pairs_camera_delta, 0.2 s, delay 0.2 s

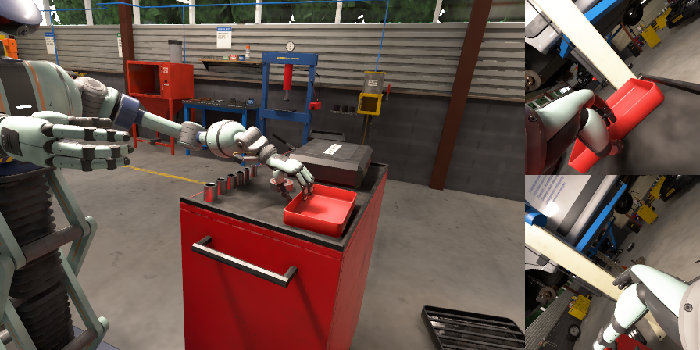R -224 -65 450, 81 -11 57, 57 34 -75, 96, tips 15 -12 123, 21 106 124, 4 106 125, -13 107 122. L 99 63 869, 33 92 21, -80 15 58, 35, tips 15 -22 124, 21 -72 125, 4 -72 125, -13 -73 121. Camera 1343, 6 -95 -32

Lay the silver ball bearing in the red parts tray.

R: position x=+0 y=+0 z=+0 | L: position x=-4 y=-50 z=+12 rotation rx=+5.0 ry=+5.1 rz=+0.5 grip=+34 thumb thumb_x=+0 thumb_y=+19 thumb_z=+0 index index_x=+0 index_y=-18 index_z=+0 middle middle_x=+0 middle_y=-18 middle_z=+0 ring ring_x=+0 ring_y=-18 ring_z=+0
